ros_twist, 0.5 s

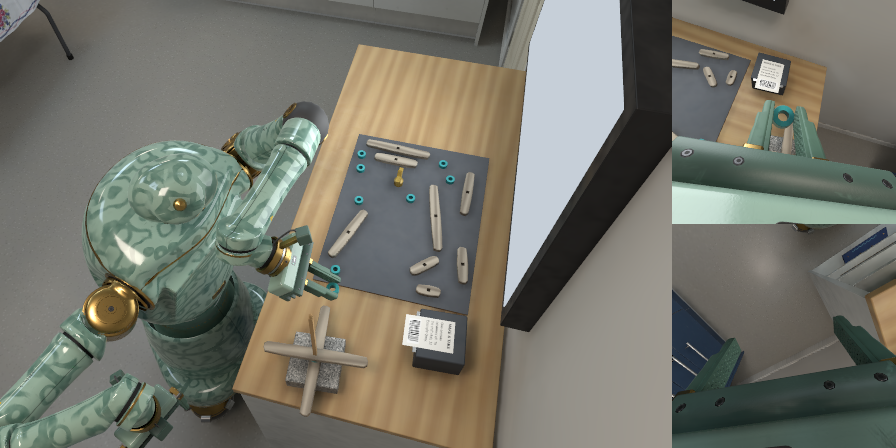R 338 -367 121, 0 0 -100, 9 100 0, 110. L 530 -12 323, 71 27 -65, 34 -94 -2, 23. Base. Camera 770 -401 1239, -28 47 -84, 87 49 -1

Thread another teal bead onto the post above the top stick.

right_twist: {linear: {x: 0.000, y: 0.000, z: 0.000}, angular: {x: 0.00, y: 0.00, z: 0.00}}
right_gripper: {position: 0.110}
left_twist: {linear: {x: -0.035, y: -0.102, z: -0.025}, angular: {x: 0.00, y: 0.00, z: 0.00}}
left_gripper: {position: 0.000}
cmd_vel: {linear: {x: 0.000, y: 0.000}, angular: {z: 0.000}}
